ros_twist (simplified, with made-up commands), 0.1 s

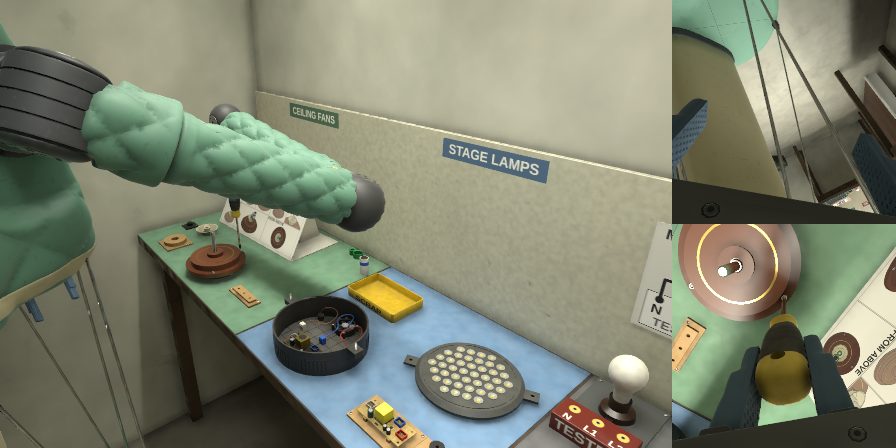R 652 -3 213, 0 1 -100, 88 47 0, 31. L 244 278 -7, -16 -65 -74, 51 -70 50, 110. Base. Camera -295 -895 679, 79 46 -41, 50 -87 -2

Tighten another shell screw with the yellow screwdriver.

right_twist: {linear: {x: 0.005, y: 0.003, z: 0.008}, angular: {x: 0.05, y: 0.06, z: 1.99}}
right_gripper: {position: 0.022}
left_twist: {linear: {x: 0.000, y: 0.000, z: 0.000}, angular: {x: 0.00, y: 0.00, z: 0.00}}
left_gripper: {position: 0.110}
cmd_vel: {linear: {x: 0.000, y: 0.000}, angular: {z: 0.00}}
